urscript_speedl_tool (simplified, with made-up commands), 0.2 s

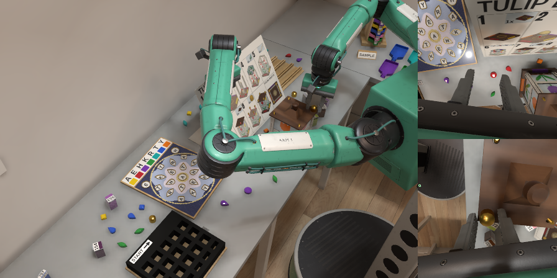R 365 998 1092, 0 100 -1, -93 0 37, 32. L 37 914 1033, 0 100 -1, 77 1 64, 40. Base. Camera 1176, -1 73 68, 100 1 0

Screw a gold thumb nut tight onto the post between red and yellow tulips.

right: speedl(in_tool([-0.002, -0.001, -0.001, 0.02, -0.01, -2.25]), a=5)
right: rq_move(181)
left: speedl(in_tool([0.000, 0.000, 0.000, 0.00, 0.00, 0.00]), a=5)
left: rq_move(162)
set_base([0.000, 0.000, 0.00])
